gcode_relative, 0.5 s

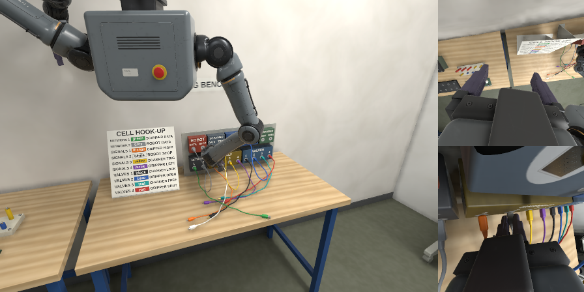R 407 -253 83, 67 -32 -67, 27 -74 62, 13. L 243 438 685, 10 -1 -99, 2 -100 2, 94. Base. Camera -850 -263 714, 93 2 -38, 2 -100 0

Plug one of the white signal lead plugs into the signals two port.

T1 G91 G1 X0.0 Y0.0 Z0.0 A0.0 B0.0 C0.0 S23.6
M100 (base) -0.3 -0.1 0.0
